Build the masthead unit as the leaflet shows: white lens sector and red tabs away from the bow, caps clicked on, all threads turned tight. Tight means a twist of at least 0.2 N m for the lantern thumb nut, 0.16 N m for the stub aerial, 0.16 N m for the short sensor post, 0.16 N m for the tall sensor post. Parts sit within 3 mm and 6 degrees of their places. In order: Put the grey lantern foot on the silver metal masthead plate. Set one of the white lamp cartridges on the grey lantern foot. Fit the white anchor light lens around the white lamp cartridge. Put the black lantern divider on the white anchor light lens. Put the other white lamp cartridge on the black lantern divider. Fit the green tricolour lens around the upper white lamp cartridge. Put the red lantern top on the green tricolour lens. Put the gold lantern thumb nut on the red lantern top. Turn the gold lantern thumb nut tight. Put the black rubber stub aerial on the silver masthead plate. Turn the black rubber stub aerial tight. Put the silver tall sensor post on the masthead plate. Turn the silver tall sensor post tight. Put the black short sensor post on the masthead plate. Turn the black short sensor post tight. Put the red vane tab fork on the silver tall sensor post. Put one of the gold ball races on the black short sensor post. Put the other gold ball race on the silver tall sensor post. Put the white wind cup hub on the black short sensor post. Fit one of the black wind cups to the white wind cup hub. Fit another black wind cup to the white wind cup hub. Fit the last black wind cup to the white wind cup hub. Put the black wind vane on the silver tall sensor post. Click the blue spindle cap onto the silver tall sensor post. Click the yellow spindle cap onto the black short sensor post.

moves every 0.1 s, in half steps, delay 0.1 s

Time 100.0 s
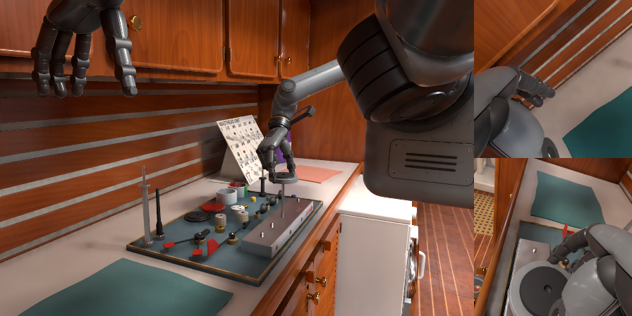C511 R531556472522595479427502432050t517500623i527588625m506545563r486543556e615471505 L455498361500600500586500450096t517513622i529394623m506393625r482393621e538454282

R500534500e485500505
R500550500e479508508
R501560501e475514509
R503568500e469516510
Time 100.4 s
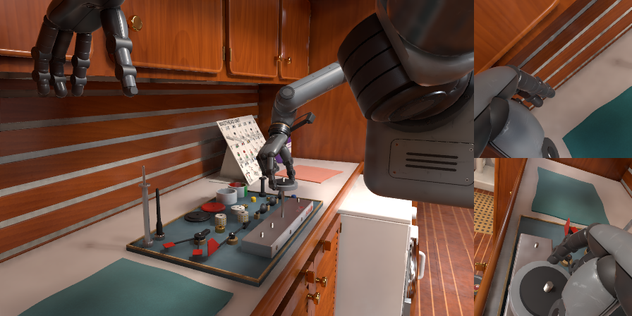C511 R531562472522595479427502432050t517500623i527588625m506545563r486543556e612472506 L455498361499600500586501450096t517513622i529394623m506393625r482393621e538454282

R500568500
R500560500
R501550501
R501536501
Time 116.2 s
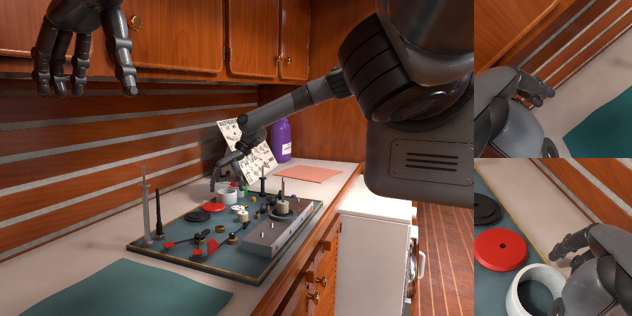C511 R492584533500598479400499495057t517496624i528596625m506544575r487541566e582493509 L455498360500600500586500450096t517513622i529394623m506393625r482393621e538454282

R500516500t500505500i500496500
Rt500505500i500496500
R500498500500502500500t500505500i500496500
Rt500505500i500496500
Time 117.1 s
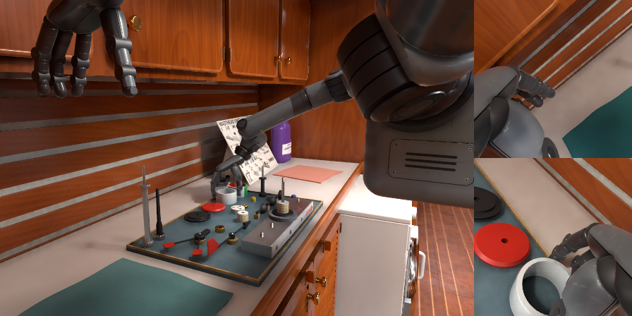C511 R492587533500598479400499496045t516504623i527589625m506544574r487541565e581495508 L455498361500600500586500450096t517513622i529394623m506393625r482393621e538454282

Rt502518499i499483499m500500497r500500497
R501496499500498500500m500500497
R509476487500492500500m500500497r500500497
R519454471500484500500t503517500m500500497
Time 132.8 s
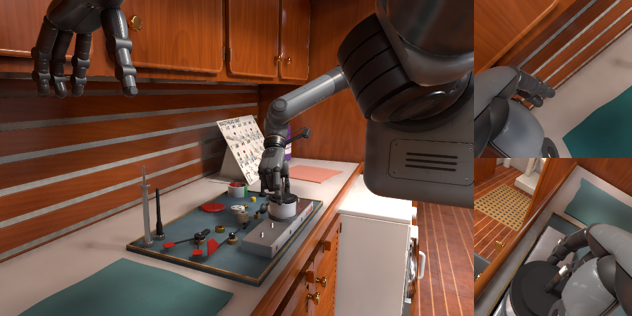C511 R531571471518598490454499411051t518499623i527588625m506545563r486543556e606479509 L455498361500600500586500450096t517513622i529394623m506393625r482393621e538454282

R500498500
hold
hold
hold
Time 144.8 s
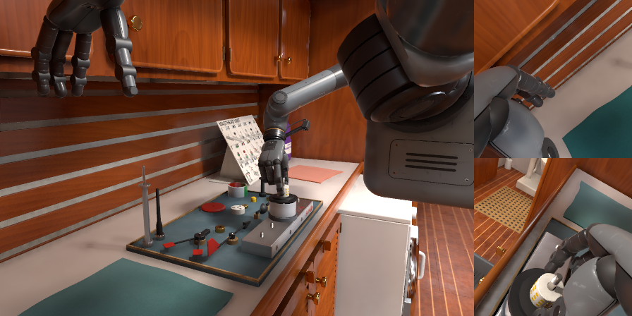C511 R532565472520597490454500411026t516517624i526575624m506543572r487541564e608478508 L455498361500600500586500450096t517513622i529394623m506393625r482393621e538454282

R496476507500502500500t501493500i501508500m500500502r500500501
R491456516500506500500t500487500i501513501r500500501
R473466543500516500500t500484500i501516501
R453492574500526500500t500484500i501515500
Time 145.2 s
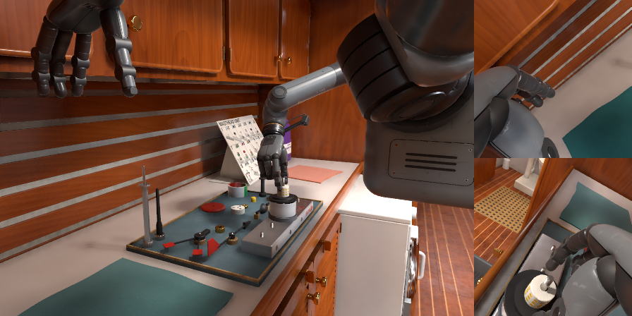C511 R530560473520597490452500412037t517510624i527583625m506544575r487540566e609477508 L455498361500600500586500450096t517513622i529394623m506393625r482393621e538454282

R439510594500534500500
R437518600500536500500e468510505
R440520602500538503500
R444520604501538501500
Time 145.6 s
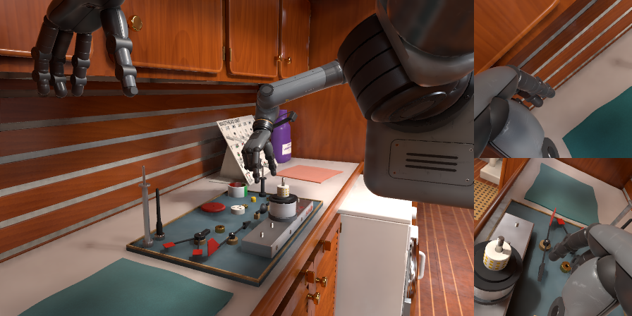C511 R519561491517597485433500425060t517494624i528597625m506544575r487540567e604479509 L455498361499600500586501450096t517513622i529394623m506393625r482393621e538454282

R453520606501538501500
R460520610501536501500
R468522616503536503500
R477522618503538503500e466522501
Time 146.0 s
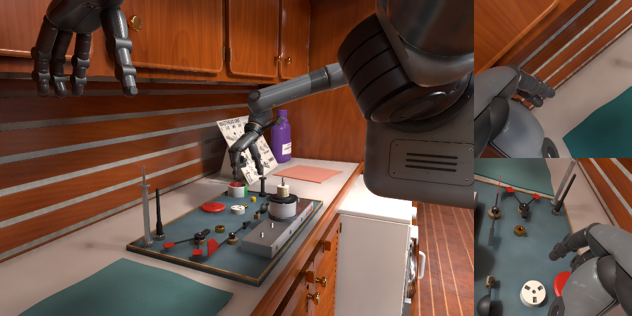C511 R508565514512597481416500446060t517494624i528598625m506544575r487540567e596484510 L455498360499600500586501450096t517513622i529394623m506393625r482393621e538454282

R486520618501538501500e463522498
R491518618501538501500
R494520615503536500500
R495524611503534500500
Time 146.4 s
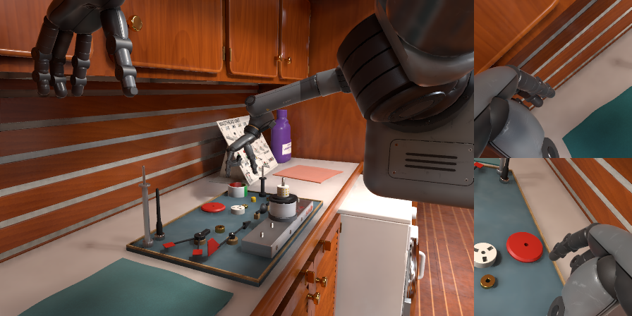C511 R504569539505598479404499471060t517494624i528598625m506544575r487540567e588490510 L455498361499600500586501450096t517513622i529394623m506393625r482393621e538454282

R497534585501530501500
R499544557501524501500
R499532527503514500500
R500512508
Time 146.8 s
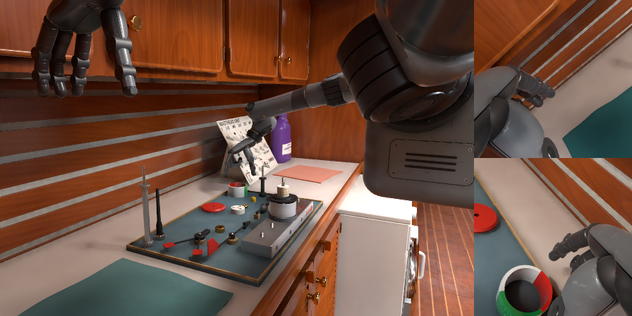C511 R503576558500598478400499493060t517494624i528598625m506544575r487540567e577500507 L455498361499600500586501450096t517513622i529394623m506393625r482393621e538454282

hold
hold
R492506482
R487514464
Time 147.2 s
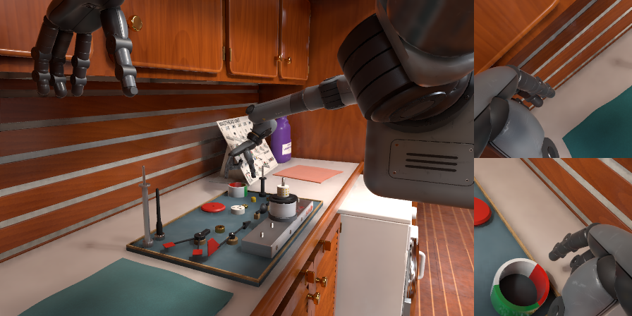C511 R503577559500598479400499495060t517494624i528598625m506544575r487540567e576501506 L456498361500600500586501450096t517513622i529394623m506393625r482393621e538454282

R492526465
R496536477t500503500i500497500
R497536489t500505500i499495500
R497528497i499495500
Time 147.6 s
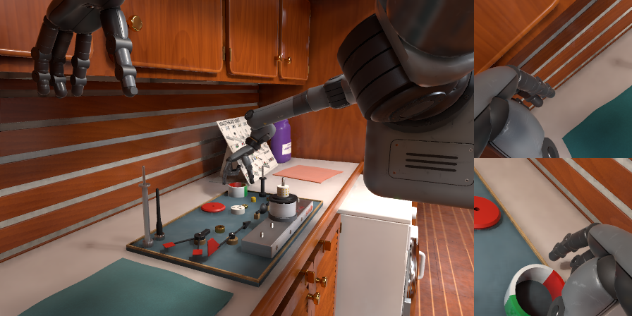C511 R502583552500598479400499495059t517495624i528597625m506544575r487540567e580501508 L456498361500600500586500450096t517513622i529394623m506393625r482393621e538454282

R500514500t500504500i500495500
R500504500t500504500i500495500
Rt500504500i500495500
Rt500504500i500495500
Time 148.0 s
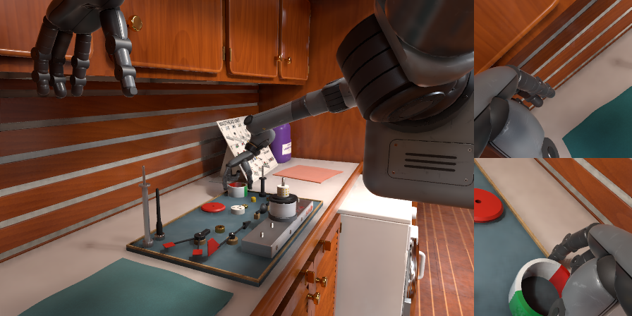C511 R501586552500598479400499495049t517501624i527590625m506544575r487540567e579503507 L455498361500600500586500450096t517513622i529394623m506393625r482393621e538454282

Rt500501500i500499500
Rt500506500i499493500m500500499r500500499
Rt501513501i499487500m500500497r500500497
Rt501516500i499484499
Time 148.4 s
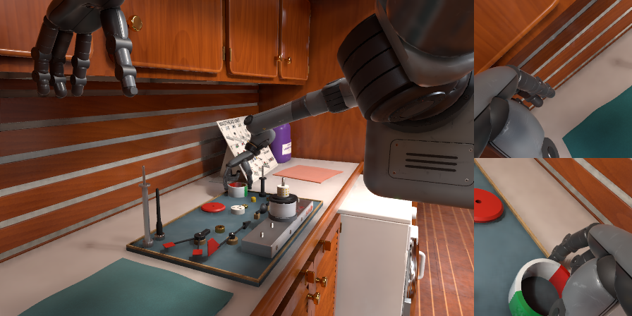C511 R501586552500598479400499495047t517502624i527588625m506544575r487540566e579504507 L455498361500600500586500450096t517513622i529394623m506393625r482393621e538454282

Rt501516500m500500497r500500497
Rt502517500i499484499m500500497r500500497
R500494500m500500497r500500497
R501470496500496500500m500500497r500500497
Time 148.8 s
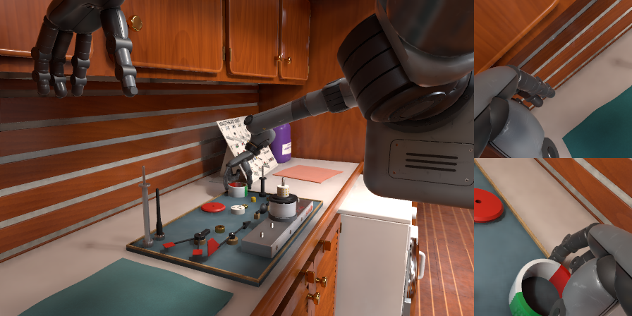C511 R501586552500598479400499495045t516504624i527586625m506544571r487540562e579504507 L455498361500600500586500450096t517513622i529394623m506393625r482393621e538454282

R505442486501490501500
R514422464501484501500m500500497r500501497
R525418436500478500500
R532428413499476499500m500500497r500501498e575430505
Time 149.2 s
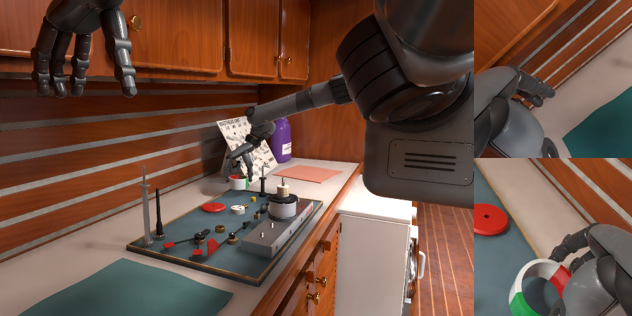C511 R502576548501598480401499489045t516504624i527586625m506544568r487541559e586496509 L455498361500600500586500450096t517513622i529394623m506393625r482393621e538454282

R539442397499474499500e571436500
R540452390499474499500
R540458387499474499500t503517500m500501498r500501499
R542460388497474500500
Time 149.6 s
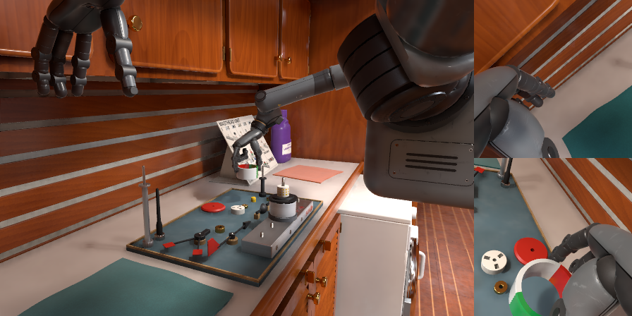C511 R510563528505598481404499471045t516504624i527586625m506544565r487542557e602482510 L455498361500600500586500450096t517513622i529394623m506393625r482393621e538454282

R543460387497474500500
R542460388499474499500
R540460387499474499500
R541460385499474499500
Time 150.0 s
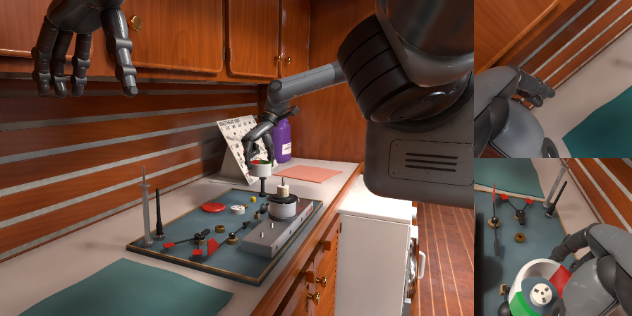C511 R519555504508598482411499454046t516504624i527586625m506545563r486542556e615476506 L455498361500600500586500450096t517513622i529394623m506393625r482393621e538454282

R540464387499474499500
R540480390499474499500
R536502400499476499500
R523540437497484500500
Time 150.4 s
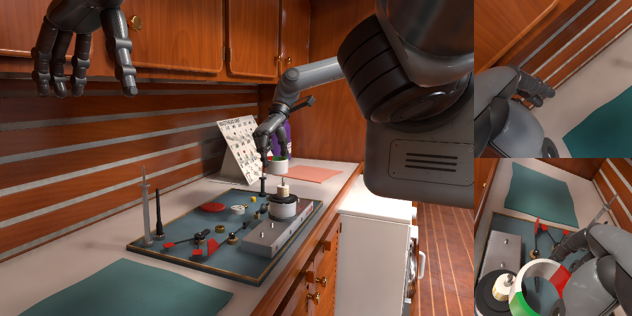C511 R528548480512598485422500438046t516504624i527586625m506545563r486542556e623472503 L455498361500600500586500450096t517513622i529394623m506393625r482393621e538454282

R508570477
R500570497
R497548503e480508509
R500524503
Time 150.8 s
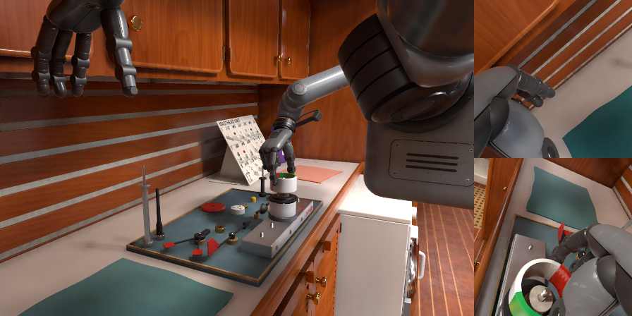C511 R531559472513598484426499432046t516504624i527586625m506545563r486542556e620475505 L455498361500600500586500450096t517513622i529394623m506393625r482393621e538454282

R501506499
hold
hold
hold
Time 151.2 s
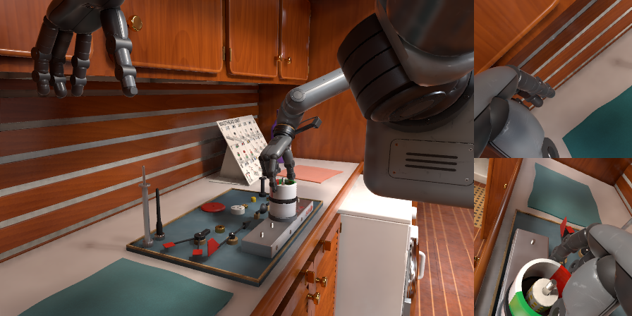C511 R531562472513598484426499432046t516504624i527586625m506545563r486542556e619475505 L455498361500600500586501450096t517513622i529394623m506393625r482393621e538454282

R499498501501500501500
R499496501503500500500
R500498500
R501502499
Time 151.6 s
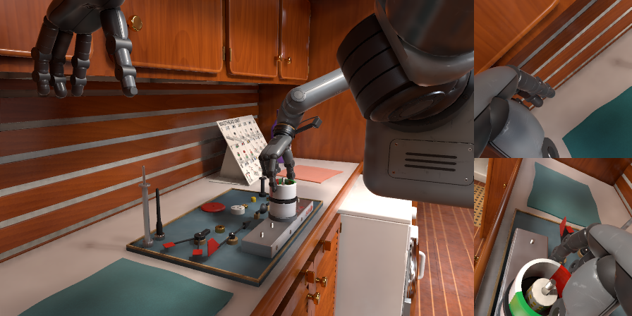C511 R531562472513598485426500432046t516504624i527586625m506545563r486542556e619475505 L455498361500600500586500450096t517513622i529394623m506393625r482393621e538454282

R500508500
R499510501
R500510500
R501508499
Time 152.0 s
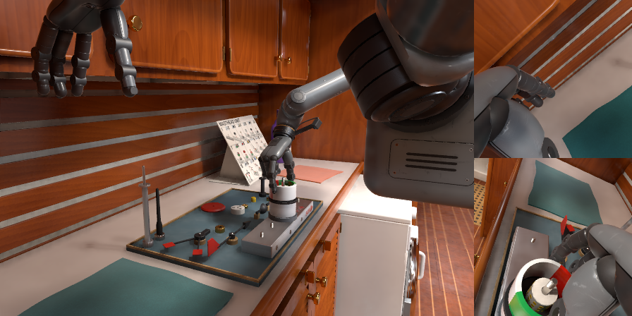C511 R531563472513598486426500432046t516504624i527586625m506545563r486542556e619476505 L455498361500600500586500450096t517513622i529394623m506393625r482393621e538454282

hold
R500498500
R500500500
R500500500t504517500i498484499
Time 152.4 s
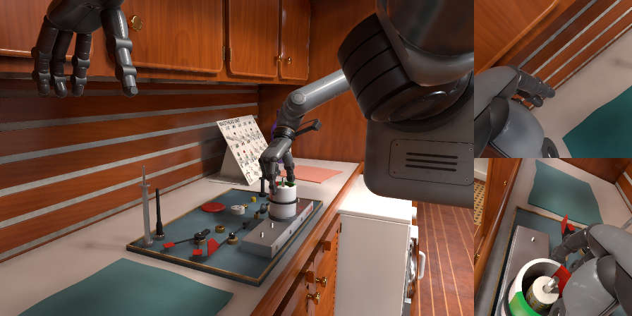C511 R531564472513598486426500432046t516504624i527586625m506545563r486542556e618476505 L455498361500600500586501450096t517513622i529394623m506393625r482393621e538454282

hold
hold
hold
Rt502513500i499488500
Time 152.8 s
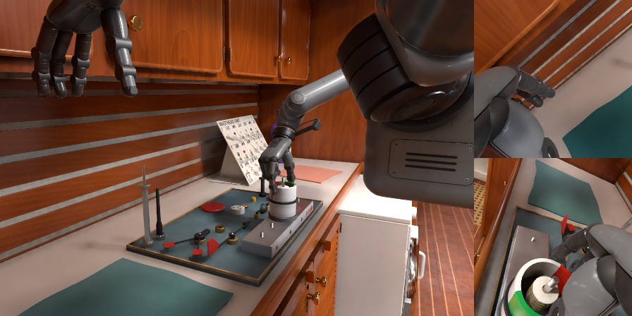C511 R531564472513598486426500432046t518503624i527586625m506545563r486542556e618476505 L455498361500600500586500450096t517513622i529394623m506393625r482393621e538454282

Rt500504500i499496500
Rt500499500i500501500
Rt500499500i500501500
Rt500498500i500502500
Rt500498500i500502500
Rt500495500i501506500m500500502r500499502
Rm500499506r500499505
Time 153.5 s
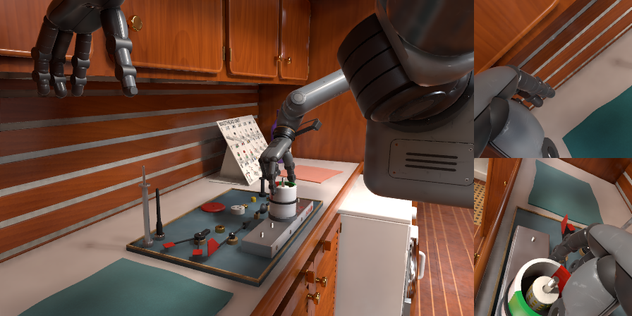C511 R531564472513598486426500432051t517500624i527590625m506545563r486542556e618476505 L455498361500600500586500450096t517513622i529394623m506393625r482393621e538454282

Rt500499500m500498507r500499505
Rm500499507r500499506
Rm500500506r500499505
Rr500499504
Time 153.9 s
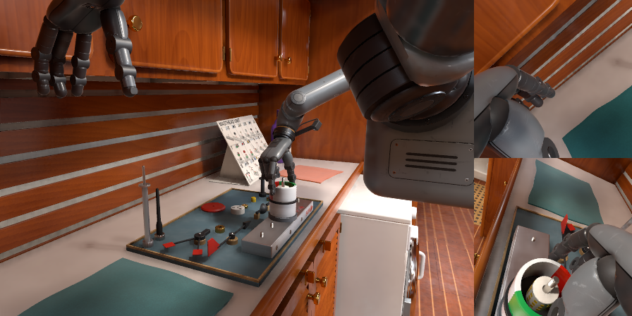C511 R531564472513598486426500432055t517498624i528595625m506543571r487541563e618476505 L455498361500600500586500450096t517513622i529394623m506393625r482393621e538454282

R500500500500496500500
R499500499500474500500r500500501
R497500497500450500500
R496500496500438500500
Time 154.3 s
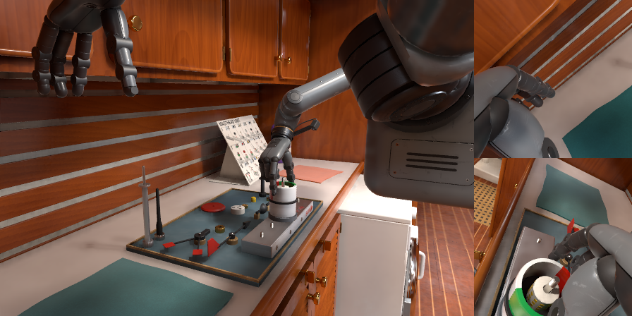C511 R531564472515598488436500424055t517498624i528595625m506544574r487540566e616477506 L456498361499600500586501450096t517513622i529394623m506393625r482393621e538454282

R497500494500436500500
R497500494501436499500
R498500496501442499500t500503500i500497500
R500500497500464497500t499505500i499495500e459504503
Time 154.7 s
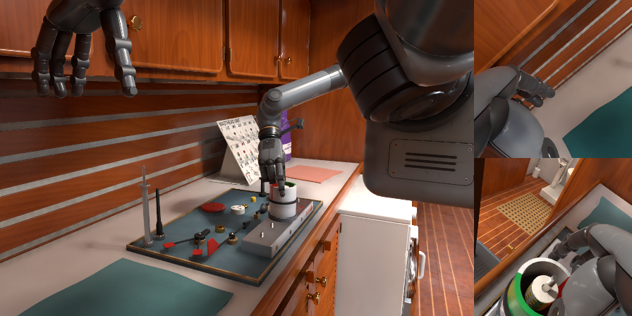C511 R531564471518598496478500402054t517498624i528595625m506544574r487540566e604481509 L455498361500600500586500450096t517513622i529394623m506393625r482393621e538454282

R501500499500486500500i499495500
R501498499500498500500t500504500i500495500
R501500501500506500500t500504500i499495500
R500500503500528500500t500499500i500499500
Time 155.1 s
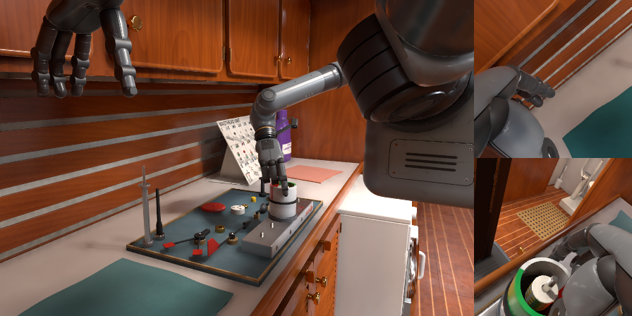C511 R531564471519598498489500401047t517503624i527589625m506544574r487540566e600481509 L455498361500600500586500450096t517513622i529394623m506393625r482393621e538454282

R502500504500550500500t500506500i499494500
R502500504500562500500t501512500i499488500m500500497r500500497
R503500506500564503500t501518500i499484500
R504498504500566503500t501516500m500500497r500500497
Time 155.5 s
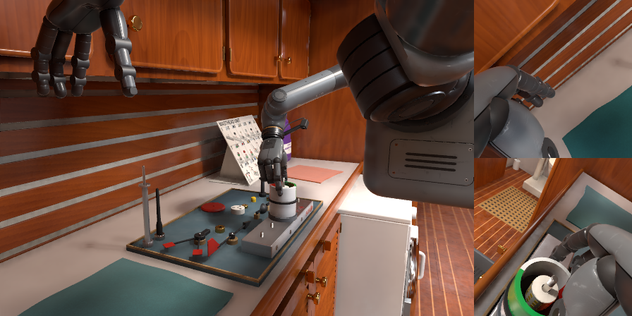C511 R531564472517598491453500412045t516504624i527587625m506544573r487540565e608479509 L455498361500600500586500450096t517513622i529394623m506393625r482393621e538454282

R503498503499560501500t502517500i499483499m500500497r500500497
R501500501500538500500m500500497r500500497
Rm500500497r500500497
Rt503517500m500500497r500500497
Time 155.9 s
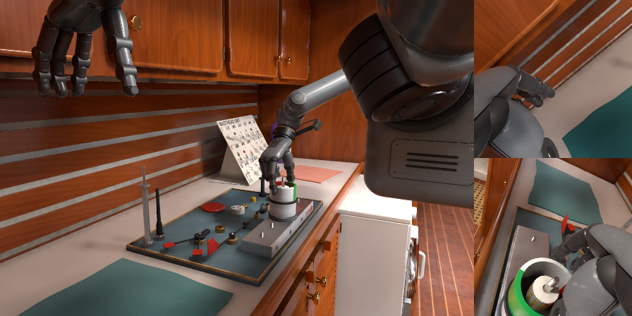C511 R531564472513598486426500433044t515504624i527587625m506544569r487540561e619476506 L456498361500600500586500450096t517513622i529394623m506393625r482393621e538454282

hold
Rt502513500i499488499m500500498
Rt501504500i500496500m500500501r500500501
Rt500499500i500501500
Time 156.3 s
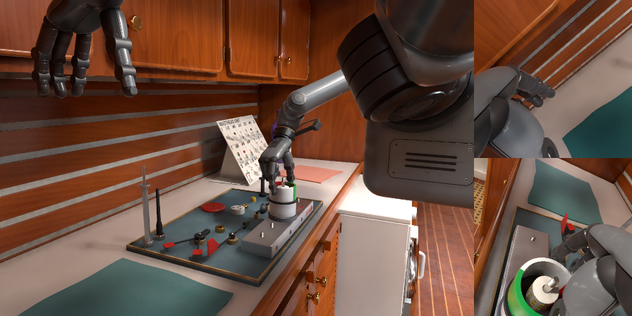C511 R531564472513598486426500433045t516504624i527587625m506544566r487540558e619476505 L455498361500600500586500450096t517513622i529394623m506393625r482393621e538454282

Rt500499500i500501500
Rt500498500i500502500
Rt500498500i500502500
Rt500494500i501506500m500500501r500500501
Ri501507500m500500504r500500504
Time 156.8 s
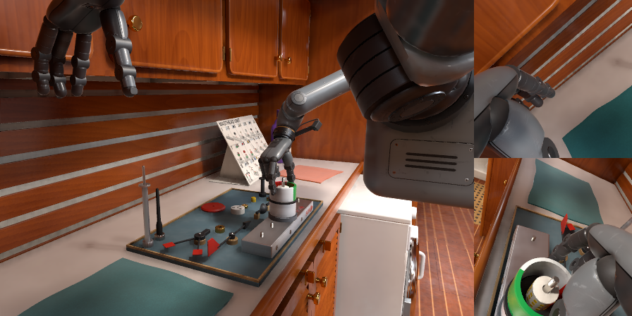C511 R531564472513598486426500433050t516501623i528590625m506544568r487540560e619476505 L455498361500600500586500450096t517513622i529394623m506393625r482393621e538454282

Rt501497500m500500505r500500505
Ri500502500m500500505r500500505
Rt501500500
Rm500500502r500500502
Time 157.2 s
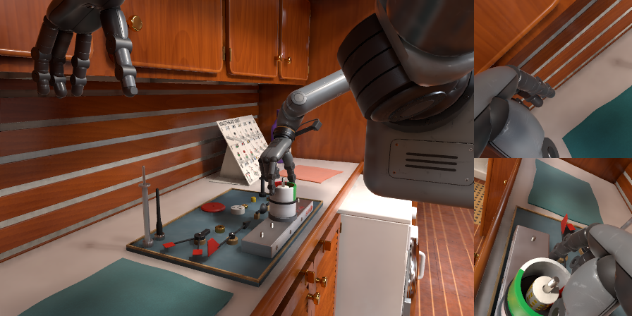C511 R531564472513598486426500433057t516497623i528597625m506544573r487540565e619476505 L455498361500600500586500450096t517513622i529394623m506393625r482393621e538454282

R499496501t500497500i500502500
R495474506t500495500i500504500
R484458515500502500500
R459478538500508503500i500502500
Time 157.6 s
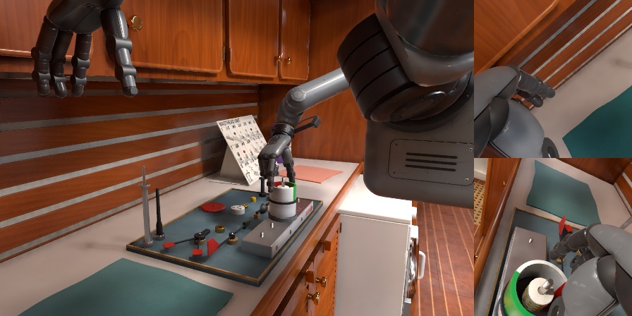C511 R530560473513598486426500433063t516492623i528600625m506544575r487540566e619476505 L455498361500600500586500450096t517513622i529394623m506393625r482393621e538454282

R434514562502514504500e450514516
R418538576503516503500
R414544581503516503500
R415546579503516503500
